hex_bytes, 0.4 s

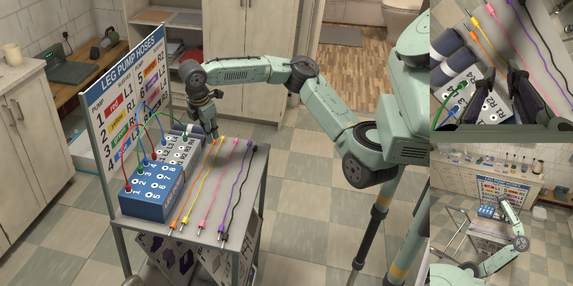R -24 733 1015, 18 97 15, 63 0 -78, 21. Camera 858, 0 60 80, 100 1 0

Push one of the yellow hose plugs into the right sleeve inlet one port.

AC26569638309C74D7D2F
